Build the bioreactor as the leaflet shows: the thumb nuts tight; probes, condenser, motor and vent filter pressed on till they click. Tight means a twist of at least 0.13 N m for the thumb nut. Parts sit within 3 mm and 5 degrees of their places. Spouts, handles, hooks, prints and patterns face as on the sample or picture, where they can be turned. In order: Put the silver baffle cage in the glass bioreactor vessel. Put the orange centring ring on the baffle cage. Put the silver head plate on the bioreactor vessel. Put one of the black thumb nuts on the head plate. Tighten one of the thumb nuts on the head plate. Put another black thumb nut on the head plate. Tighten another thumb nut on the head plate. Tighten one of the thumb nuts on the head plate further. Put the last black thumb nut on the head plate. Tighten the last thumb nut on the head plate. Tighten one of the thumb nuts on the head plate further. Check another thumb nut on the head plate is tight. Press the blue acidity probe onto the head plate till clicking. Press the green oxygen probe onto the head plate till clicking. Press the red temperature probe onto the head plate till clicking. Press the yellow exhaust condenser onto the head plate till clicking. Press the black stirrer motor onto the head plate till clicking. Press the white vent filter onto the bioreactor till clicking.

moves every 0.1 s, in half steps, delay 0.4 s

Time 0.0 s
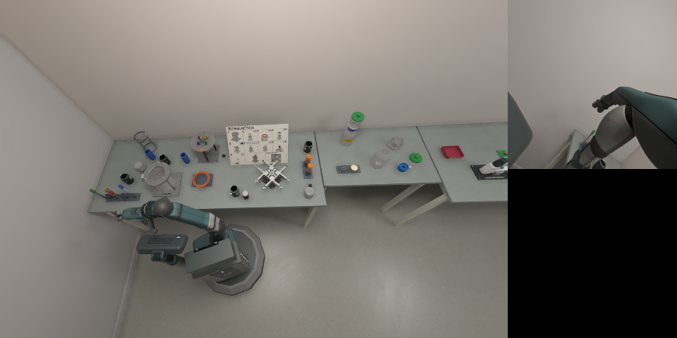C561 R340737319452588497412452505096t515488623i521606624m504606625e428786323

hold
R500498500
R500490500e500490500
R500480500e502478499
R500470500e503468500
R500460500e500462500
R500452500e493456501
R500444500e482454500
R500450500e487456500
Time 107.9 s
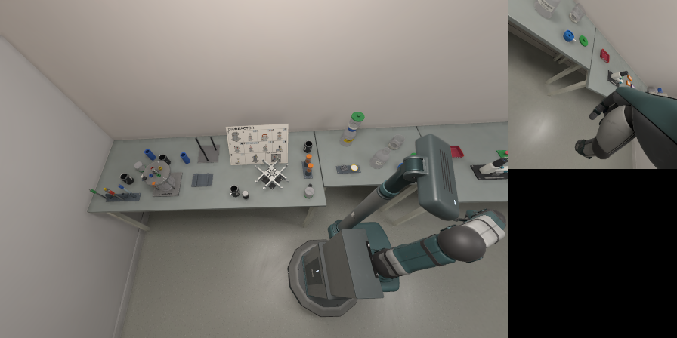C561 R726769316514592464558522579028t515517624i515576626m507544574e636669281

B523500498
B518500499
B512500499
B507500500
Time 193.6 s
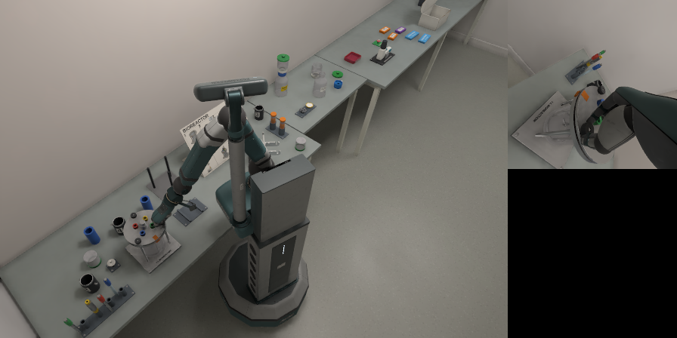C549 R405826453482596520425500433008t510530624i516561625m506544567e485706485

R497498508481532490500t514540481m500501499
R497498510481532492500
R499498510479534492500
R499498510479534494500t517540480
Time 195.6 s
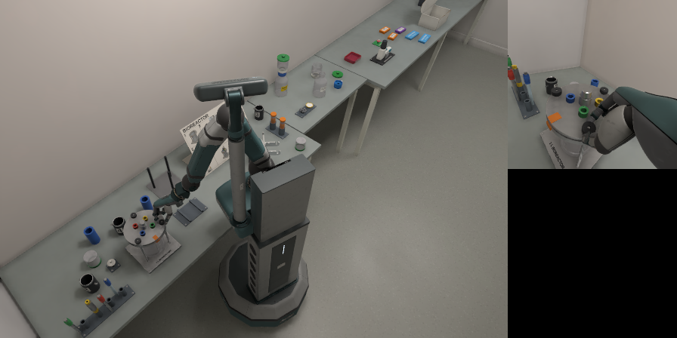C549 R405826454487588454404500526007t510532623i517562625m506545563e484706487

Rt503506498i500494498
Rt500498500i500501500
Rt501496500i500503500
Rt502492501i500506500m500500501
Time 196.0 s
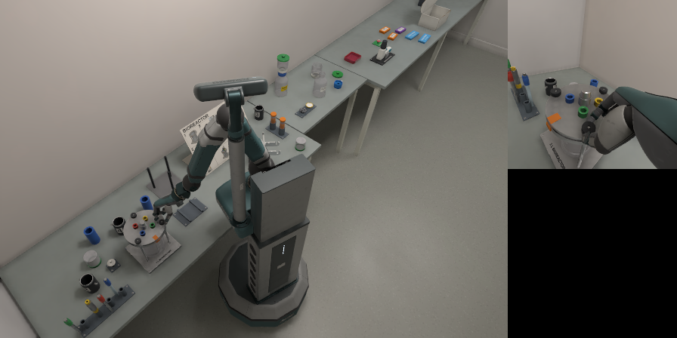C549 R405826454486587452404500528007t510532623i517562625m506545563e483706487

Rt505491501i499507499m500499505
Rt504494501i498505499m500498507
Rt504498501i499501500m500498508
Ri499499500m500500506
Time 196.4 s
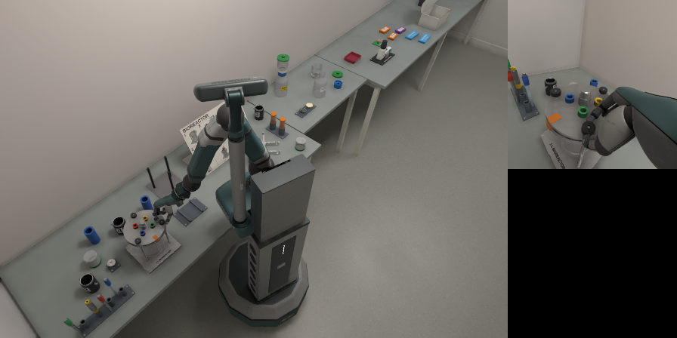C549 R405826455486587452404500528011t509529623i517566626m506545563e483706487

R500500500500500500500t501501500m500501504
Rm500501502
Rm500500502
R500500500502498500500m500500501
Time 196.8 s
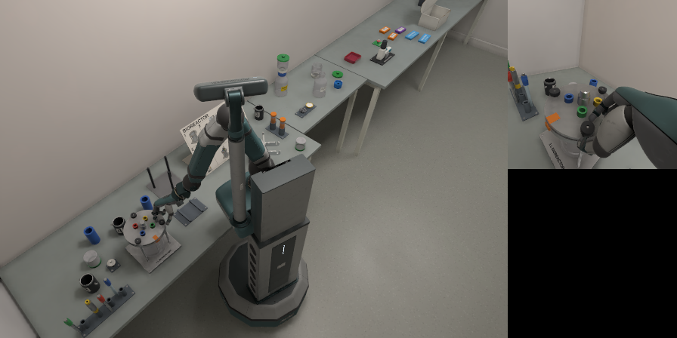C549 R405826455486587452404500528020t514522624i516571625m506542571e483706488

R498498498510490497500
R498498498519484496500
R498498498521480494500
R498498496521478496500
R498498496523476496500
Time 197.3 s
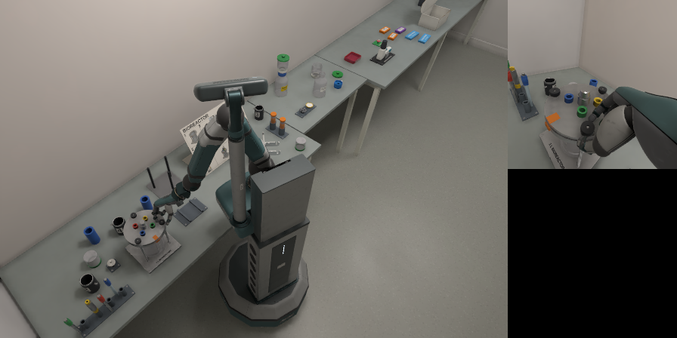C549 R405827455486587453404500528019t515523624i515570625m506543574e483706488

R498498496522474498500
R498498496522474498500
R498498496522474498500
R498498496522472500500
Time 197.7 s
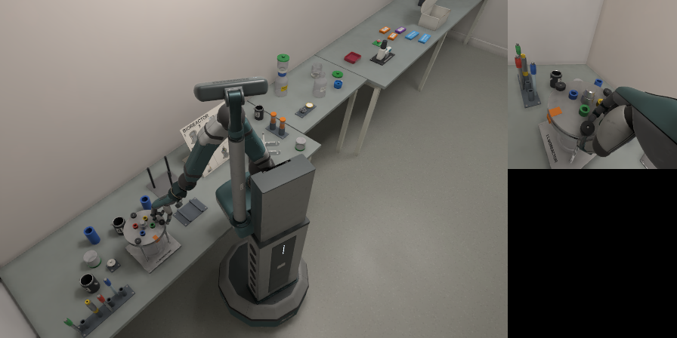C549 R405827455494593464401500514019t515523624i515570625m506543574e484706488

R498498496522470502500
R500500496522470504500
R501500494522470504500
R501500494521468506500
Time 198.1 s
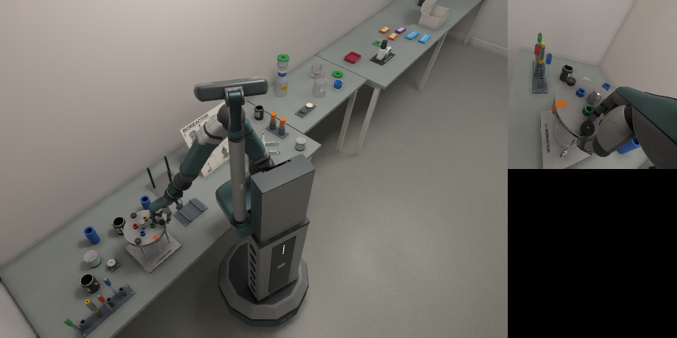C549 R405826455501598480400500495019t515523624i515570625m506543574e484706487

R503500494521468506500
R503500494519468508500i500503501
R503500494519468508500
R503500494519470510500
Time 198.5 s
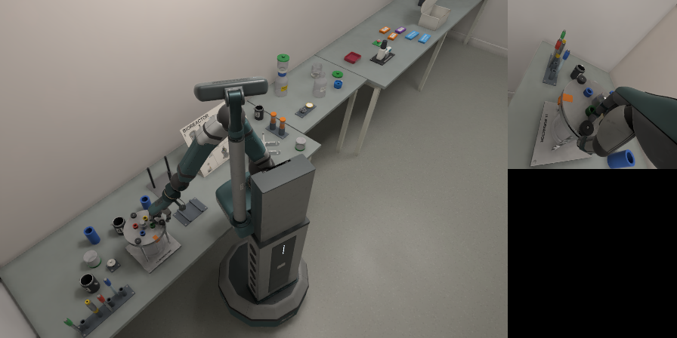C549 R405826455501600496404500473018t515523624i515569625m506543574e484706487

R502502496519470512500
R502502496517470512500
R504500496517472514500
R504500498517474514500i500500499
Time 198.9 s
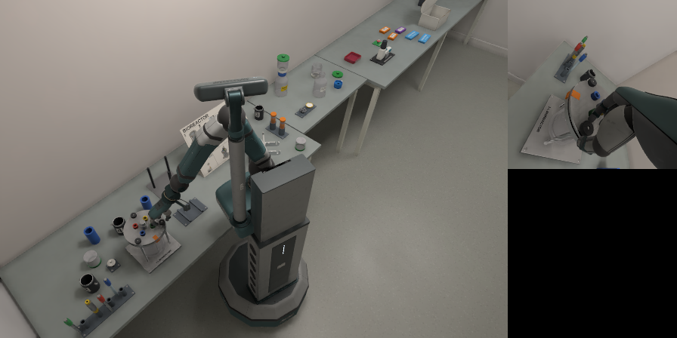C549 R405826454494599511413500451018t515523624i515569625m506543574e485706486

R504502498516474516500
R504502498514476516500i500499500
R504502498514478516500
R506502499514478518500
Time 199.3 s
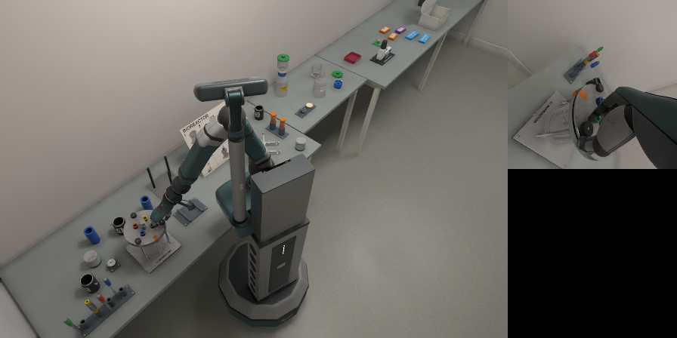C549 R405826454482596521426500433019t515523624i515571626m506543574e485706486

R506502499512478517500
R504502498512480517500
R502502500510484515500
R502502500505492509500
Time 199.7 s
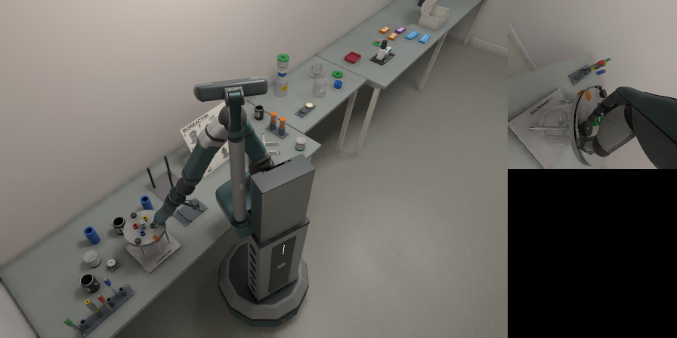C549 R405826454467590526439500421019t515523624i515571625m506543574e486706485

R502500500
hold
hold
hold
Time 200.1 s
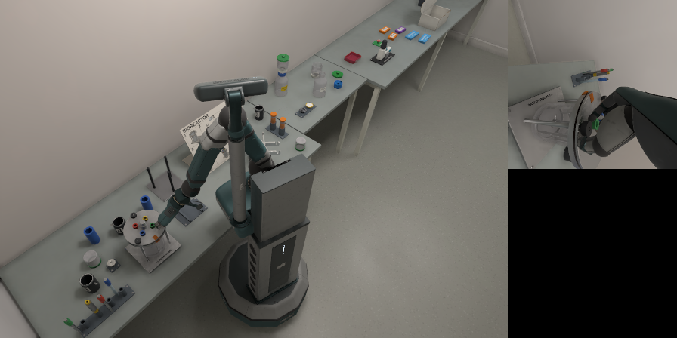C549 R405826454452583528451501413018t515523624i515570626m506543574e485706485

hold
R498500500
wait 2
Rt501502500i500497500
Rt501504500i500494500
hold
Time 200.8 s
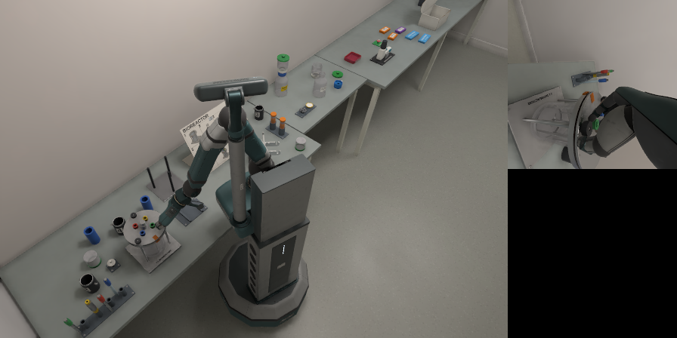C549 R406827454450582528451501413018t515523624i515570626m506543574e485706484

Rt500504501i500494500
Rt500503501i500494500
Rt500504500i500496500
R500500500i500495499
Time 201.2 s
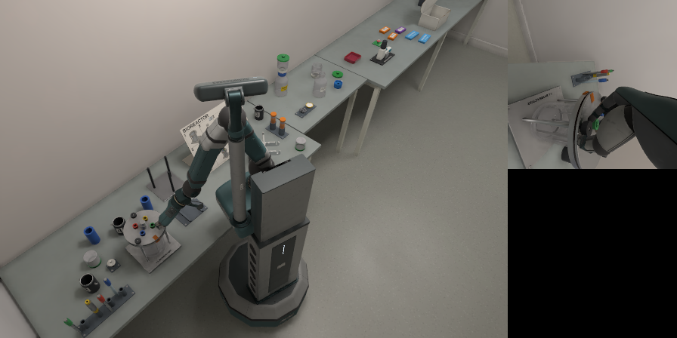C549 R405827454450582528451501413014t515526624i515567626m506543574e485706484

Rt501519494i503480493m500500498
Rt503532486i506467484m500500497
Rt505539481i509461478m500500497
Ri508462478m500500497
Rt505539481i508461478m500500497
Rm500500497
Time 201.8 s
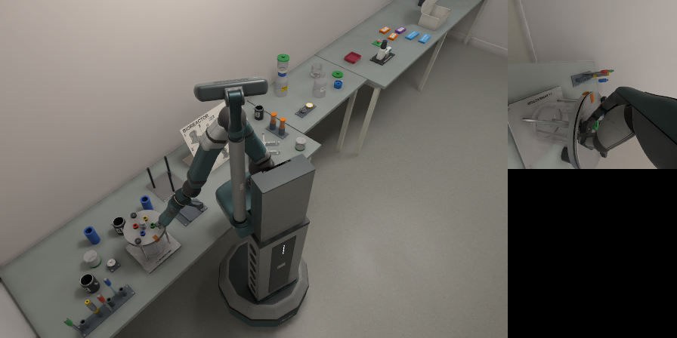C549 R405827454450582528451501413008t515529625i515562626m506543573e485706484

Rt505540480m500500497
hold
R500498500496504496500m500500497
R498498500493512487500
R496498502490518483500m500500497
R496496502488520483500
R496496502486522482500
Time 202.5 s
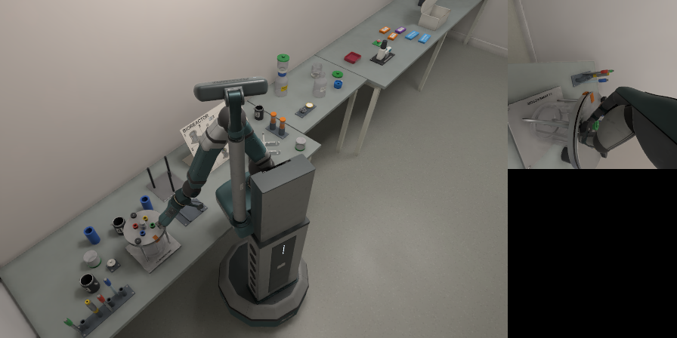C549 R405827454450582528452501413007t515530624i515561625m507544568e485706484

R496498504486524482500t508540480m500501499
R496496504486524482500
R496496504486526484500
R495498506484528484500
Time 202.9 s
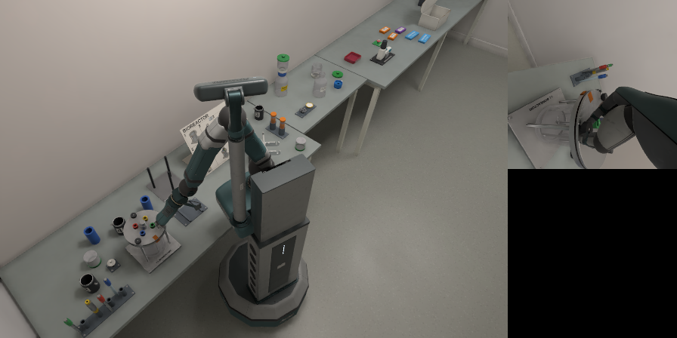C549 R405827454462589527442500418008t513530624i516561625m507544564e485706485

R495496506484528484500t512541480i507464479
R495496508483530486500
R495498509483530488500t516541480i507464480
R497498510481532488500
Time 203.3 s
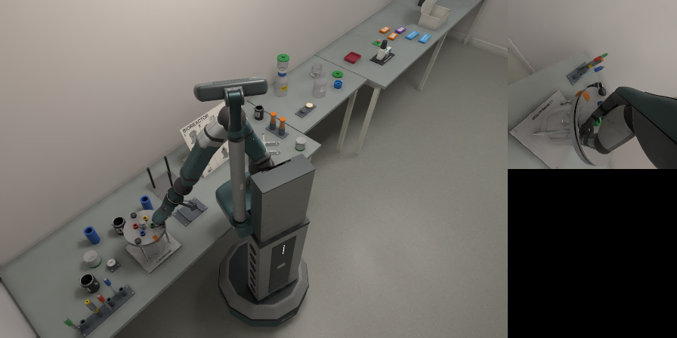C549 R405827453476594523431500428008t510529624i516560625m507545563e485706485

R499498508481532488500
R501498506481532490500t518541480i507465481
R501498508481532492500
R501498508479532494500t521541480
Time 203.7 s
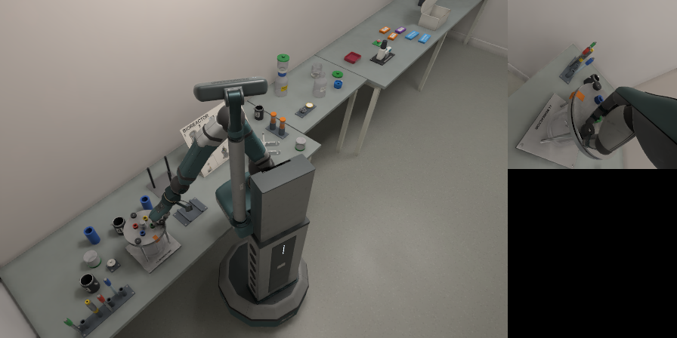C549 R405827453491599513416500446008t507529624i517559625m507545563e484706485

R501498508479534494500
R503500510479532494500t525541480i507466481
R503500510478532496500
R503500510478530498500t528540479
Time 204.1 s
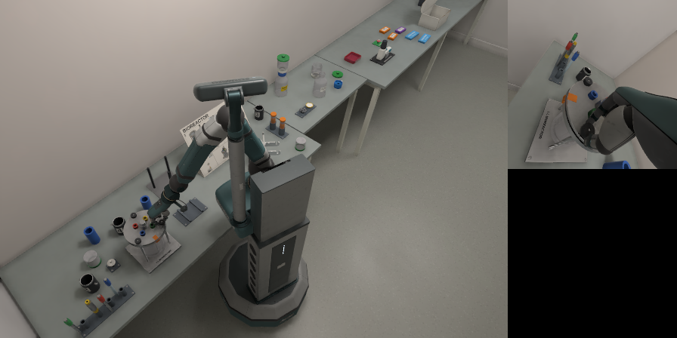C549 R404827454500600499406500467006t504531623i516559625m507545563e484706486

R505500511478530500500
R503502510478528500500
R503502510478528502500
R503502510478526502500
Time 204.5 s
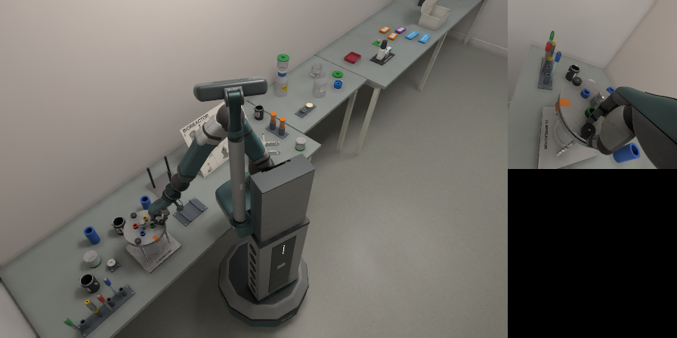C549 R404826454502599483401500489004t501533622i517559625m507545563e484706487

R503502510477526504500
R503504510477524504500t528538480i507464479
R503504510479522506500
R503504508483516504500
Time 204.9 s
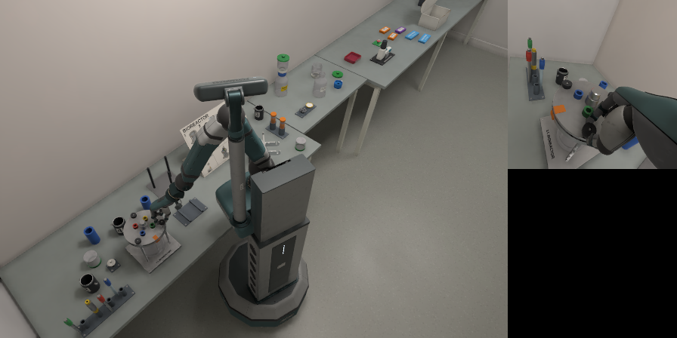C549 R405826454497595468400500509004t502534622i517560626m507545563e484706487

hold
hold
R500500500500500500500t528536481
hold
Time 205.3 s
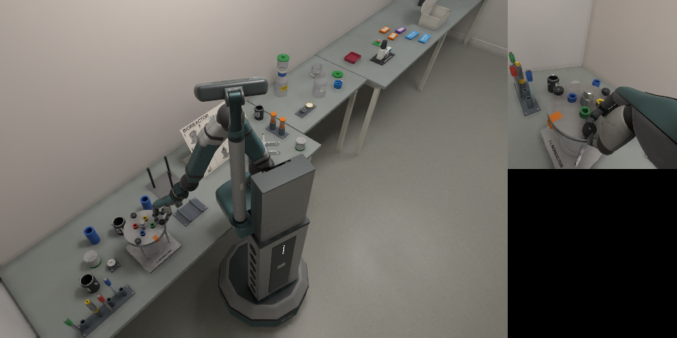C549 R405826454488588455403500525003t502535621i517561626m507545563e484706487

hold
hold
hold
Rt515519495i502479492
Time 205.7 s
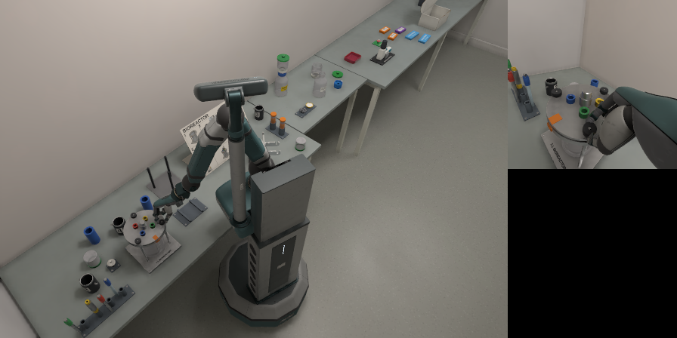C549 R405826454486587452404500528003t502535621i517561626m507545563e484706487

Rt500501500i500500501
Rt501498500i500502500
Rt502495500i500504499
Rt507488502i499509499m500499503
Rt511480503i499517498m500500506
Rt513484503i498513499m500498507
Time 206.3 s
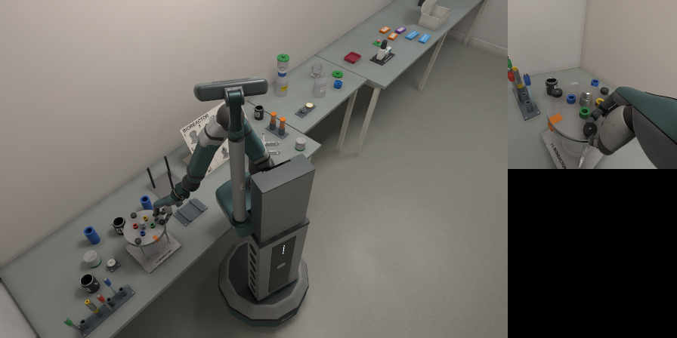C549 R405826454487587452404500527003t500535621i517562626m507545563e484706487

Rt509492502i499506500m500500506
Rt505499501i499499500m500500505
hold
Rt502501500
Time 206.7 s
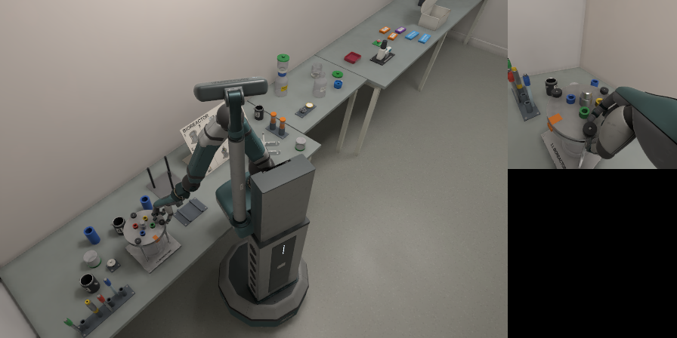C549 R405826454486587452404500528014t503528622i517569626m507544565e483706487

Rm499500501
hold
hold
R500486502500500498500
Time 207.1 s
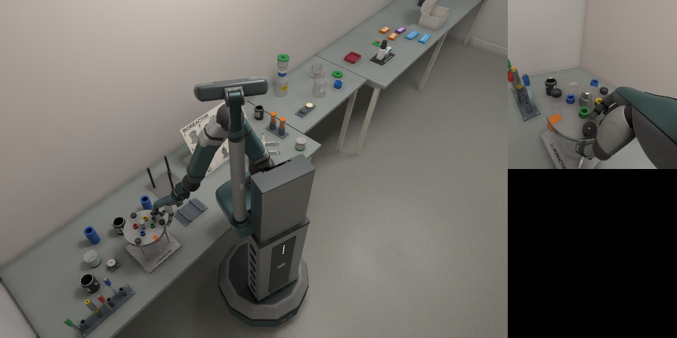C549 R405826454486587452404500528028t514517624i515576625m507544573e483706487

R498464504503500492500
R490442499508498483500
R481430486511494473500
R467432470514492467500
R452448457514488465500
R443474447514488465500
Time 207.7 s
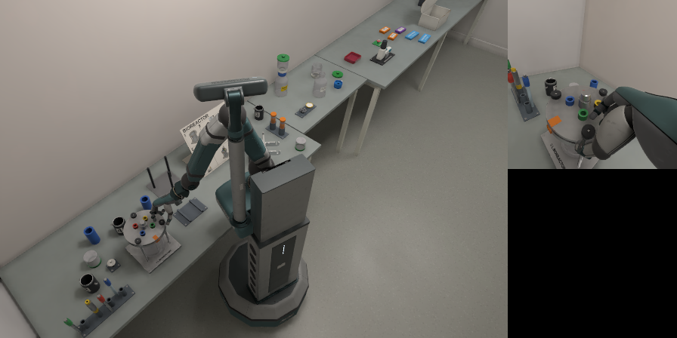C549 R405823454488588453404502528028t515517624i515576625m506544574e487705488

R438498443514486465500
R440520441514486467500
R442534443514488467500
R451542452513490471500
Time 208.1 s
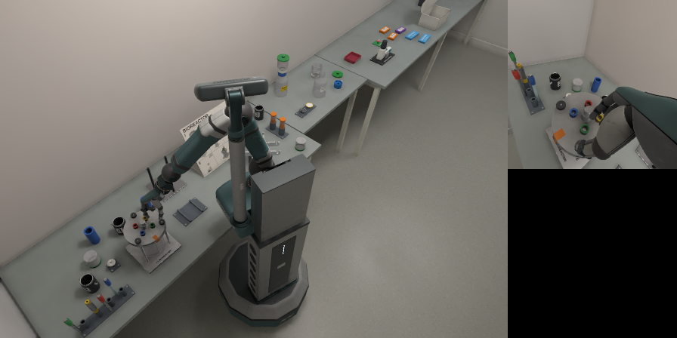C549 R400811450507591460405518524028t515517624i515576625m506544574e489704489

R466544466511492477500
R494540483506496487500
R524534501503498494500
R529522489500496500500
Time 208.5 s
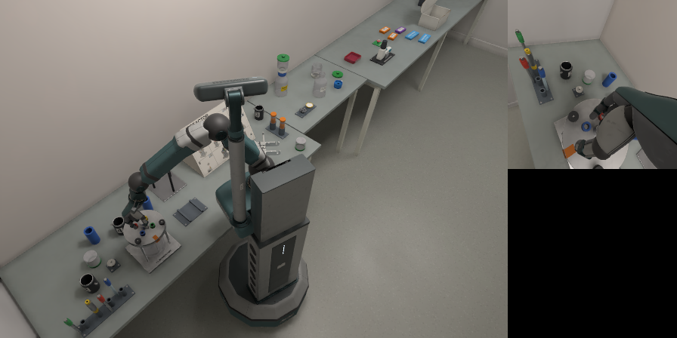C549 R388813438536590474411541518028t515517624i515576625m506544574e469715479

R509508453500490502500
R487494456500494500500
R479486504500504498500i502494500
R491486543500508500500
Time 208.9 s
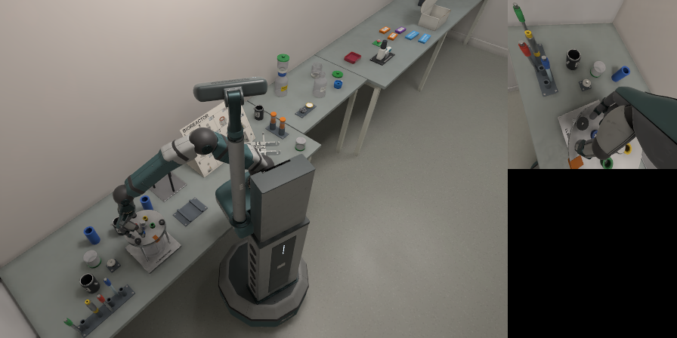C549 R386821434548586480416551517028t515517624i515576625m506544574e460723474

R518506540
R525518497500498500500i500500501
R508510449500492500500
R489494456
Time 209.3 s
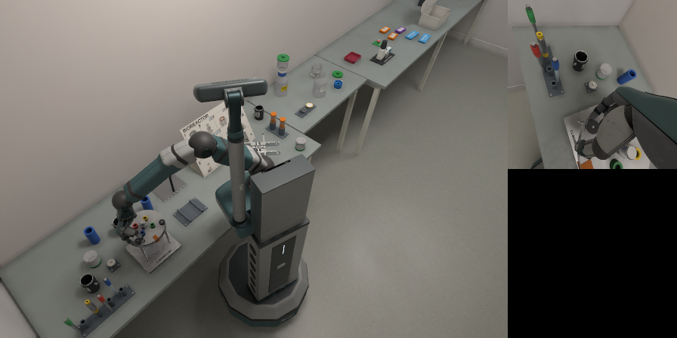C549 R385822428548586482415551514029t515517624i515577625m506544574e458725472

R485486508500504500500i501495500
R495488544500508500500
R520506536
R525518491500496500500
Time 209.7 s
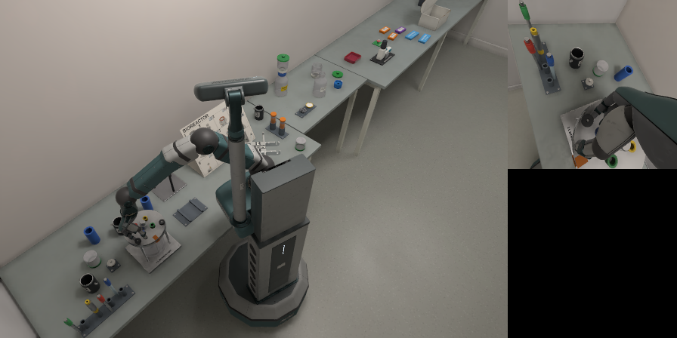C549 R386822430548586481415550515030t515517624i514581626m506544574e459724472

R503510440500490500500
R485496450
R483488508500504498500i502493500
R495486550500510500500i501498500
